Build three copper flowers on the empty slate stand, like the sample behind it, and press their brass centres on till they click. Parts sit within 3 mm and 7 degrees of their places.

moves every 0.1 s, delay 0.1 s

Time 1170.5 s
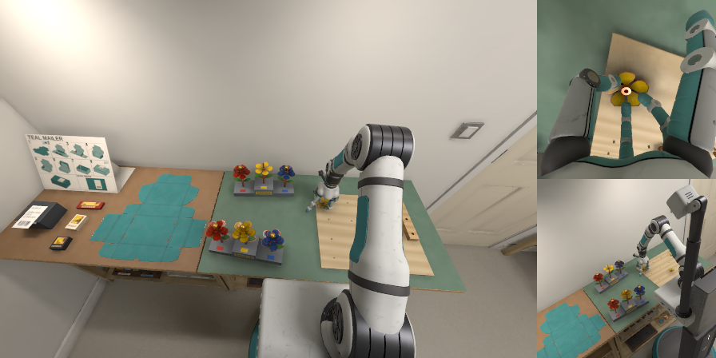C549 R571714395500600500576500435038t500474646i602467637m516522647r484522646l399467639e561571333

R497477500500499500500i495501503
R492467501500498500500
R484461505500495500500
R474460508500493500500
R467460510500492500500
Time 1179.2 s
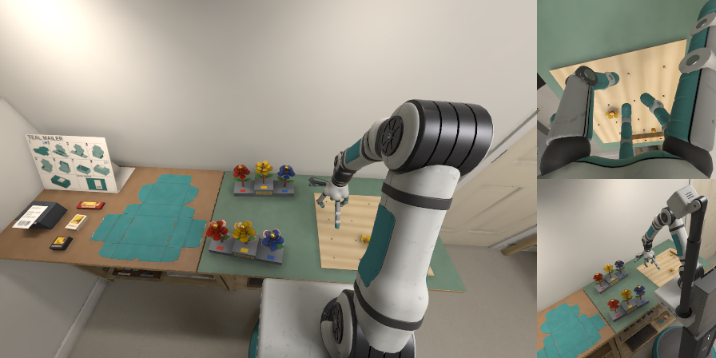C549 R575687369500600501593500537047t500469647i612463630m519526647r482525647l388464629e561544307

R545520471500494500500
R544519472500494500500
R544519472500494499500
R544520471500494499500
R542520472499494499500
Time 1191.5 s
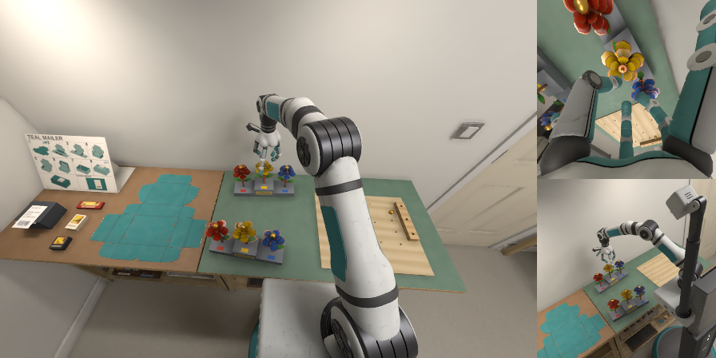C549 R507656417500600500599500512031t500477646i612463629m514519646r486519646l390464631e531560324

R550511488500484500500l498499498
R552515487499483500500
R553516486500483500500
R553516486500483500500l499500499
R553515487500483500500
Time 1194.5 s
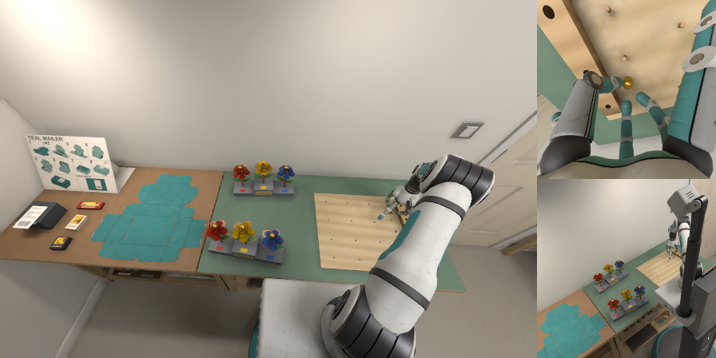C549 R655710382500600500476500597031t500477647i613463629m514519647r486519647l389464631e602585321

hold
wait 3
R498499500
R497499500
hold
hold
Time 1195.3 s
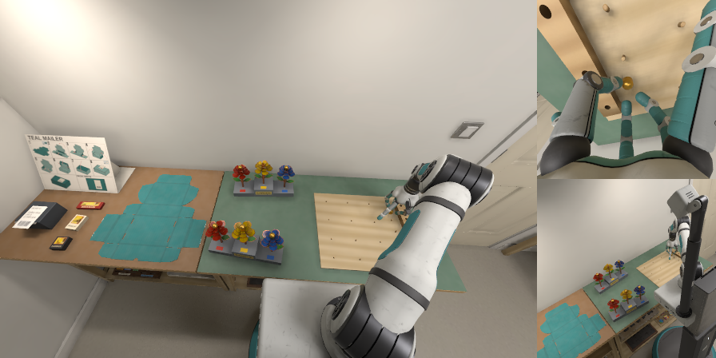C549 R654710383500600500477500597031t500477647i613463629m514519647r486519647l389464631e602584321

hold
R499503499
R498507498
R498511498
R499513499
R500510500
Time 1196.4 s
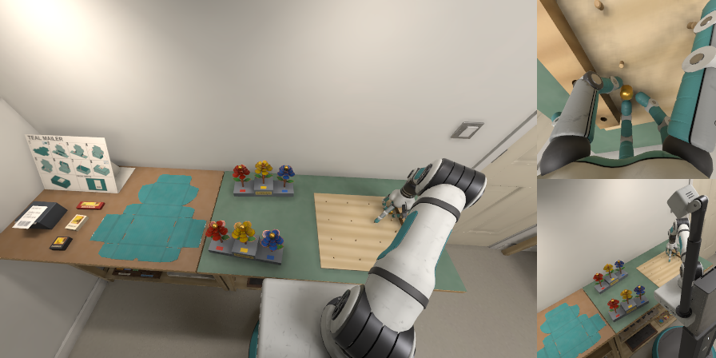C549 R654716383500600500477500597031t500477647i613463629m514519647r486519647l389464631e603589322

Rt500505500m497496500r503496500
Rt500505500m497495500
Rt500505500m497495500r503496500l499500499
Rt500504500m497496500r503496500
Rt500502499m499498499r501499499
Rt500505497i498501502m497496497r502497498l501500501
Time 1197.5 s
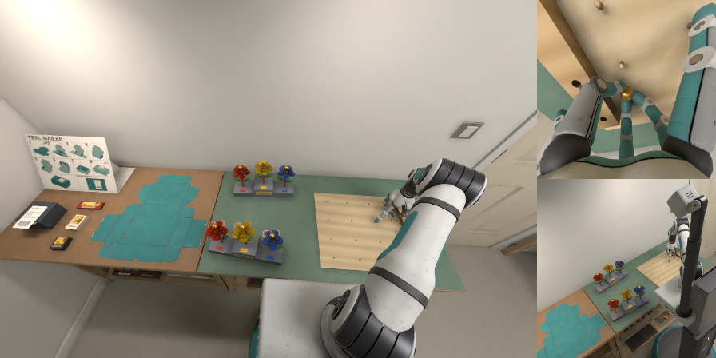C549 R654716383500600500477500597017t500484646i606466635m509513646r490514646l395466636e603589322

Ri494502504
R499497499i495501503l501501501
R499490499
R498482499i495501503l499500499
R493472500501502500500
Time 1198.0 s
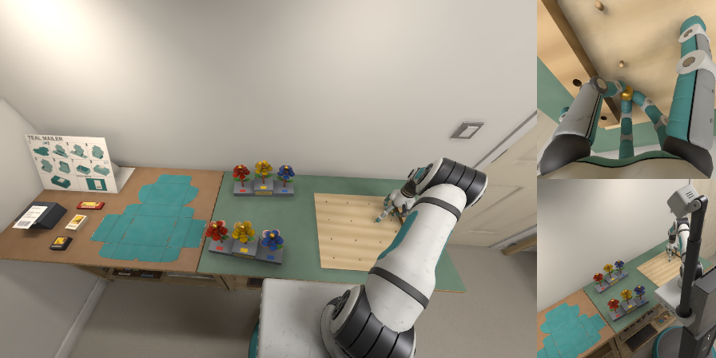C549 R654714382500600500477500597017t500485646i599468640m510513647r490514646l399467639e602586321

R485466503501505500500
R470470506500509500500
R457477509499513501500
R451481511499515501500
R450482511500516500500
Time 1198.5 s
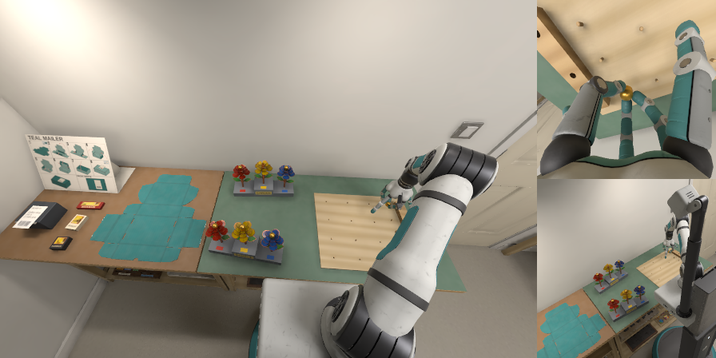C549 R639700386500600500492500600017t500485646i595469642m510513647r490514646l402468641e592572321

R449482510500517500500
R448482510500517500500
R449482511500517501500
R449482511500516501500
R449482511500516501500
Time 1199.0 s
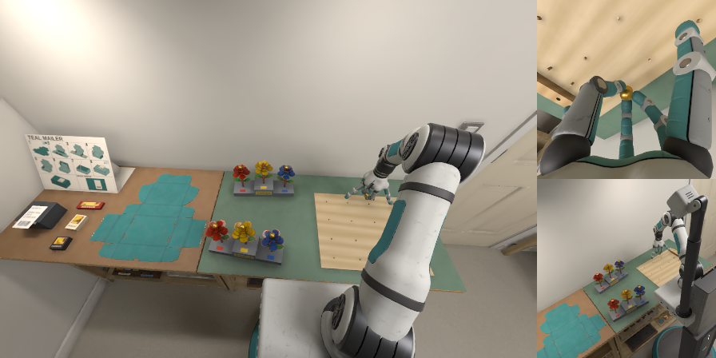C549 R612691392500600500524500597017t500485646i595469642m510513647r490514646l402468641e577562321

R449482511500517500500
R450482511500517500500
R449482510500516501500
R450481511500516501500
R450482511500517501500
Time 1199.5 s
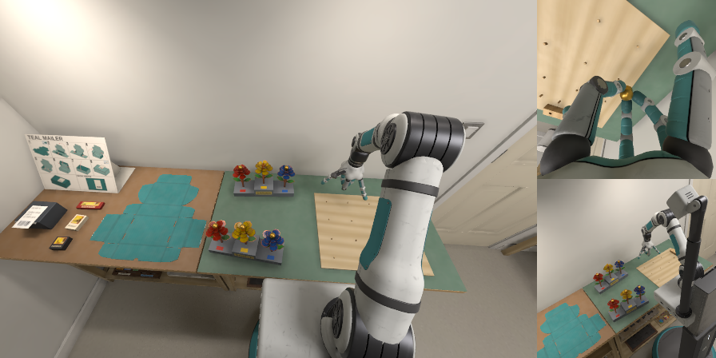C549 R584681399500600500552500585017t500485646i595469642m510513647r490514646l402468641e563556320

R450482511500517500500
R450482510500517500500
R450482511501517501500
R450482511501516501500i499501500m497495497
R450482510500516501500
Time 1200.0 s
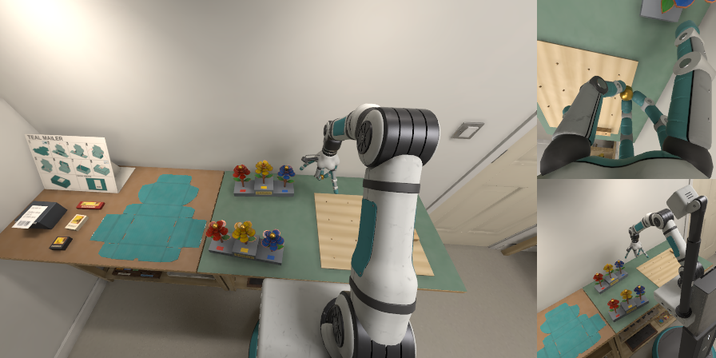C549 R557672405500600500576500565017t500485646i595469643m510513647r490514646l402468641e551553319

R450482511500517501500
R450482511500517500500
R450482511500516500500
R451482510500516501500
R451482510500517501500
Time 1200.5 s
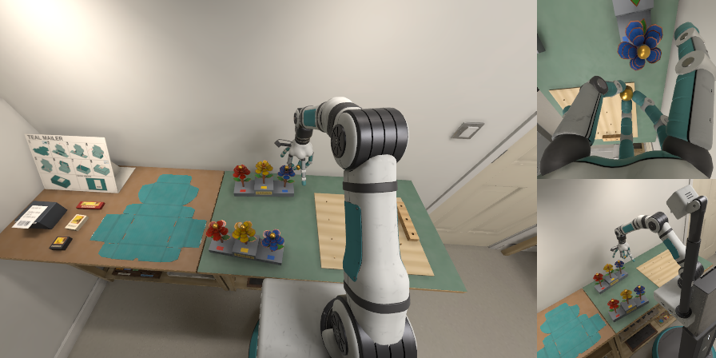C549 R529663411501600500592499538017t500484646i594470643m510513646r490514646l402468641e540555321

R451482511500517501500
R451483511500516500500
R455487509500515500500
R459493508500514501500
R469506506501511501500
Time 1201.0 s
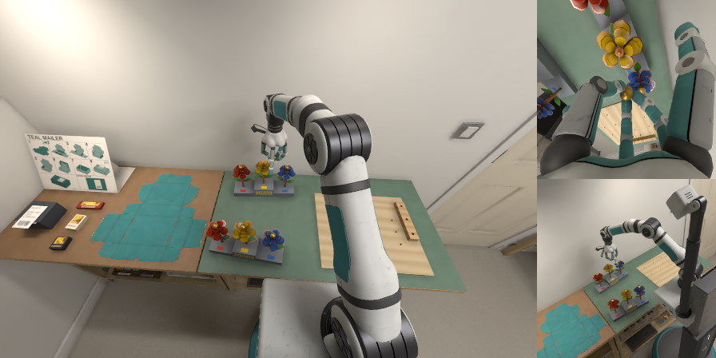C549 R503655417501600499600499509017t500484646i594470643m510513646r490514646l402468641e530562325

R478518504501508500500t500505497i499500501r502498499
R489520502
R497515500
R501506499
R502501498500500501500
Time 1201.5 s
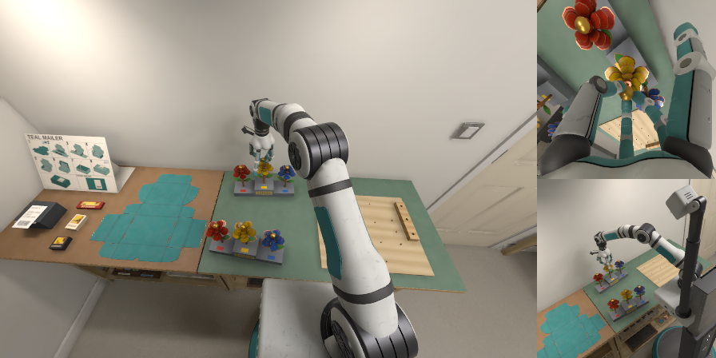C550 R494663419501600500600499499017t500485646i593470643m510513646r490514646l402468641e526567327

hold
hold
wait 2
R502499499
R503499498
hold
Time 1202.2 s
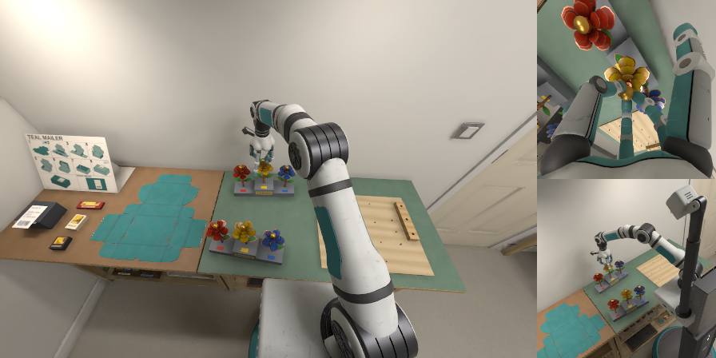C549 R495663419500600500600500499017t500485646i593470643m510513646r490514646l402468641e526567328

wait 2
R501499499
R501501499
R502503499
R502505499
R501505499
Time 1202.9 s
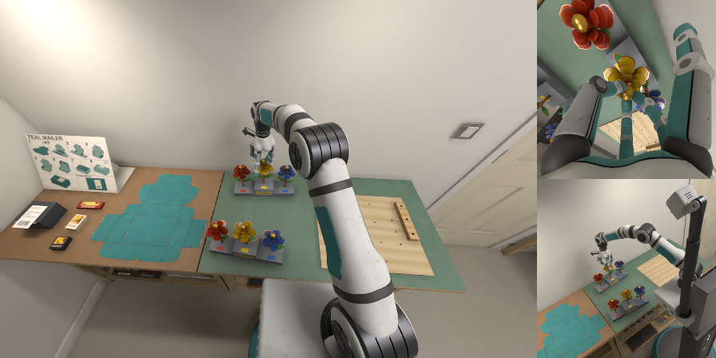C549 R495664419500600500600500499017t500485646i593470643m510513646r490514646l402468641e526568328

R501504499
R501504499
R501503498
hold
hold
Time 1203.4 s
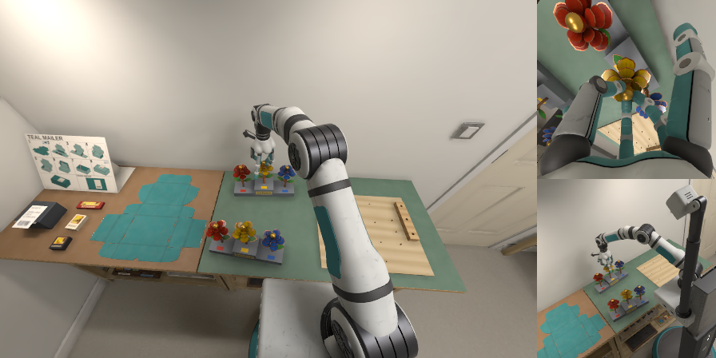C550 R495667419500600500600500499017t500485646i593470643m510513646r490514646l402468641e526569328

R501498499
Rt500504498r502497498
Rt500502499m498498499r501499499l498499499
Rt500500499m500501500r500501500l499500500
Rt500499500
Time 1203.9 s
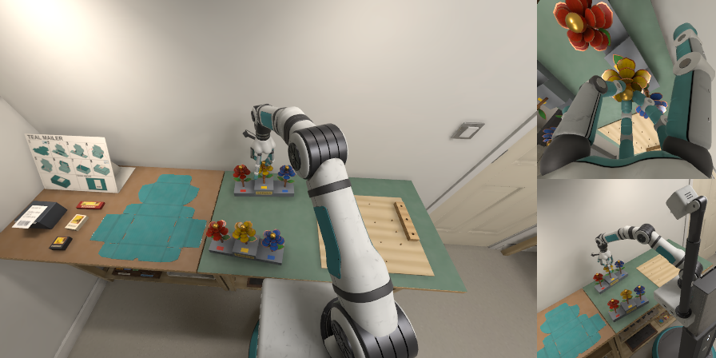C549 R495667419500600500600500499018t500484646i593470643m510514647r490515646l401468641e526569328

Rm501500500r499501500
Rt500499500m501500500r499501500
Rt500498500i501500499m501502500r499501500l498499499
Rt500497500m502503500r499502500
Ri505498497r499501500l496498497
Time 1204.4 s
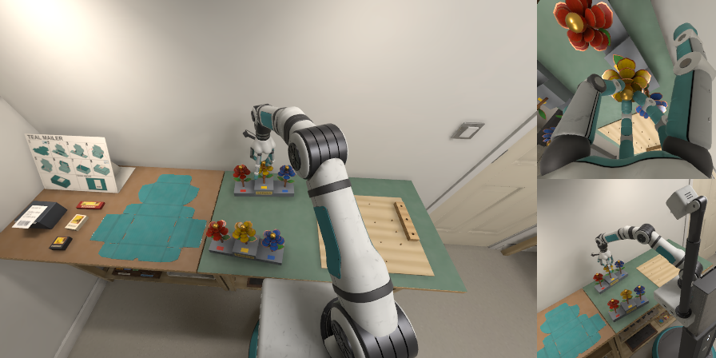C549 R495667419500600500600500499024t500481646i594470643m512516647r489517646l401468641e526569328

Rt500498500i510497494r499501500l492497494
Ri514495491l492497494
Rt500499500l493498494
Ri507498495l494498495
hold
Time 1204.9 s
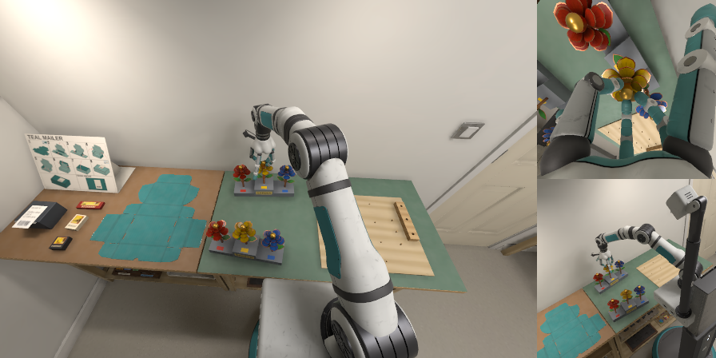C549 R495667419500600500600500499026t500479646i609465633m512517647r488517646l394465635e526569328

Ri502500498
Ri504499496m500499500l496499496
R501495499t500503501m498497500r502497501l497499497
R502488499t500504501m497496500
R502486498t500505500m497496500r503496500
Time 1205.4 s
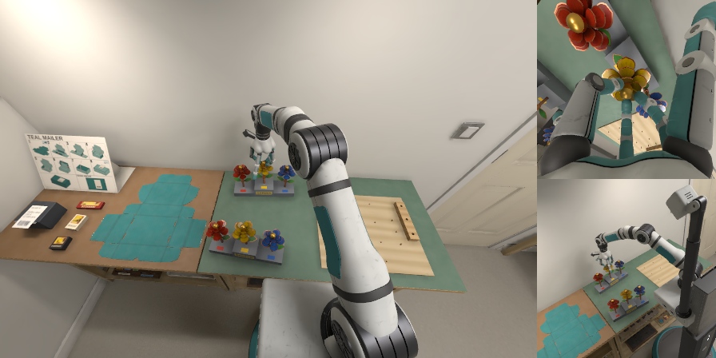C550 R495665419500600500600500499022t500482647i609465633m511515647r489516647l390464632e526568328

R501490498t500506500m496495500r504494500
Rt500505500m496495500
R501498499t500505500r503495500
Rt500515492i502499498m491488492r509488492l499500499
Rt500502500i504498496m499498499r502498499l498499498
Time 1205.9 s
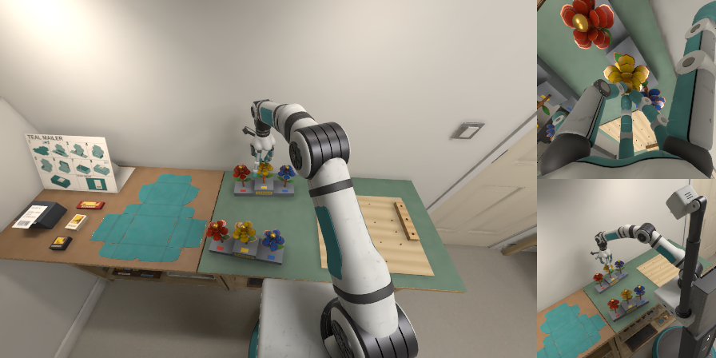C549 R495663419500600500600500499000t500494644i609465633m506506645r494506646l390464632e527567327

R501500499l496499497
R501501499
R501504498l498499498
R502508498
R502510497
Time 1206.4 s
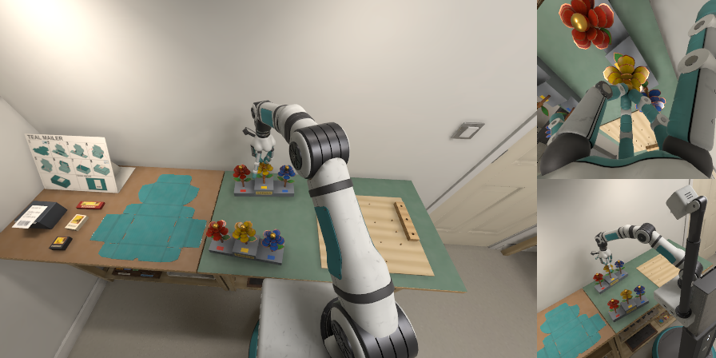C549 R495664420500600500600500499004t500491647i611464631m507508646r493508647l386463628e526567328

R502514496m498501500
R502515497t500499500
hold
Rm497501500r502500500
hold
hold
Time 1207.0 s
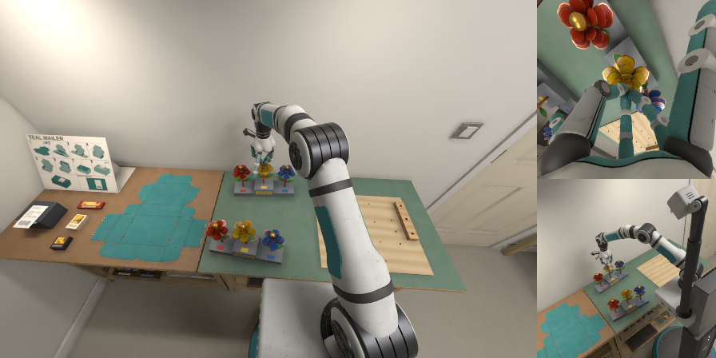C549 R495665420500600501600500499005t500490646i611464631m507507646r493508646l387463629e526568329

R501505498t500502499i501500499m498499499r502499499
R500496499t500501500m499500500r501499500
R500489500t500499500i501500500m501500500r499500500
R502482499m501501500r499501500
R506471496t500495500m502504500r498504500
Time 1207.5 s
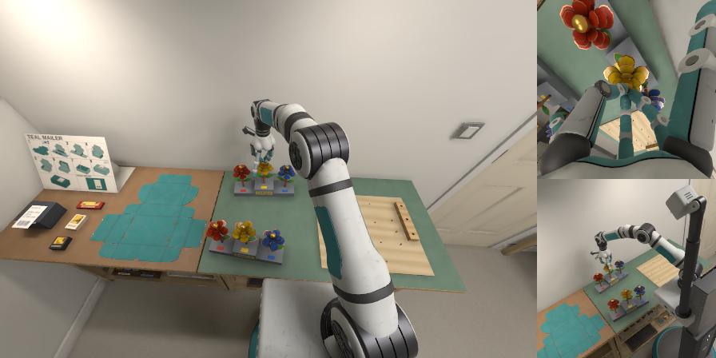C550 R495661419500600500600500499006t500490646i610464631m508508646r492508647l387463629e527566327

R511465494t500492500i502499498m503507500r497506500
R522470490t500490500m505509500r495508500
R533480485t500489500m506510500r494510500
R542486482t500489501m507510501r493510501
R547490481t500489501m507510501r493510501
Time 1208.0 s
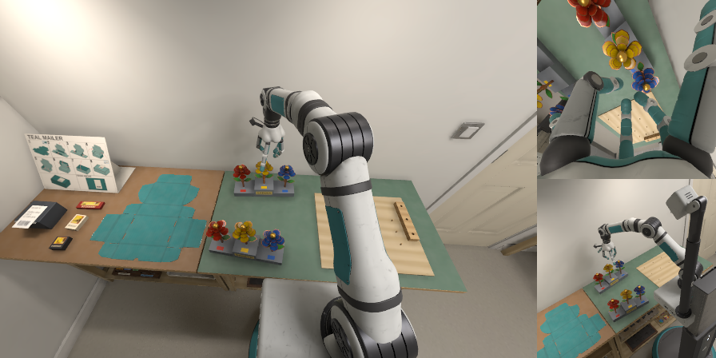C549 R508648414500600500600500499032t500475646i613463629m514519646r486519646l387463629e534555319

R549491480t500489500m507510500r493510500
R549491480t500489500m507510500r493510500
R549491480t500489500m507510500r493510500
R548492480
R546493481
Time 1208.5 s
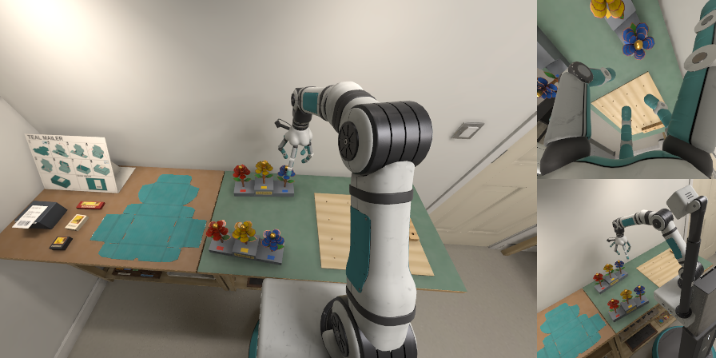C549 R537643403499600500600501499068t500458647i613463629m525534647r475534647l387463629e544545309

R543496482
R535505485
R526515489
R515516494
R506513497
